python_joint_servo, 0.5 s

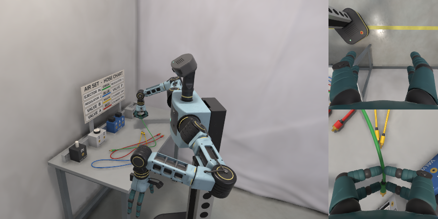R joints 84 110 -107 100 -92 67 166, 274 -580 108, 0 0 -100, 100 7 0, 0, tips 19 -8 107, 19 8 107, -19 11 107, -19 -11 106. L joints 126 107 -118 129 -94 101 84, 317 410 239, 0 0 -100, 50 87 0, 112, tips 19 66 131, 19 -66 131, -19 -66 131, -19 66 131. Torso joints 809. Base. Camera 352 1093 971, -15 -90 -42, -99 14 4
right.servo_j([1.465, 1.919, -1.863, 1.745, -1.607, 1.177, 2.902])
right.gripper.move(0.000)
right.move_thumb(0.019, -0.008, 0.107)
right.move_index(0.019, 0.008, 0.107)
right.move_middle(-0.019, 0.011, 0.107)
right.move_ring(-0.019, -0.011, 0.106)
left.servo_j([2.191, 1.870, -2.059, 2.251, -1.641, 1.763, 1.464])
left.gripper.move(0.112)
left.move_thumb(0.019, 0.066, 0.131)
left.move_index(0.019, -0.066, 0.131)
left.move_middle(-0.019, -0.066, 0.131)
left.move_ring(-0.019, 0.066, 0.131)
torso.move(0.809)
base.move(0.000, 0.000, 0.000)

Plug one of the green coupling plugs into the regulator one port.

right.servo_j([1.498, 1.929, -1.666, 2.034, -1.618, 1.412, 2.984])
right.move_thumb(0.019, 0.005, 0.096)
right.move_index(0.019, -0.010, 0.089)
right.move_middle(-0.019, -0.008, 0.089)
right.move_ring(-0.019, 0.007, 0.089)
left.servo_j([2.195, 1.870, -2.054, 2.251, -1.635, 1.770, 1.464])
torso.move(0.806)
